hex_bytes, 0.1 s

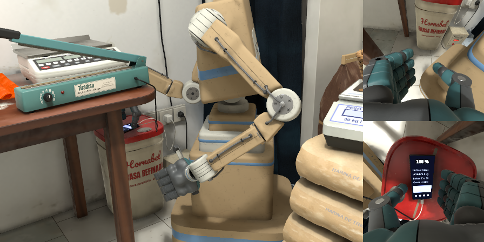R -303 625 1846, -12 99 4, -77 -11 62, 87, tips 0 -58 180, 43 55 183, 14 55 183, -14 55 183, -43 55 183. L -70 729 1393, -43 54 72, 82 -11 56, 49, tips 0 39 181, 43 -36 184, 14 -36 184, -14 -36 184, -43 -36 184. Camera 1120, -2 33 94, 100 5 0

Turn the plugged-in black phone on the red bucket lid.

7EF8048058008008006FA8008008008008008008008008008008008008008008007F380380E800800800AF2800800800800800800800800800800800800800800800
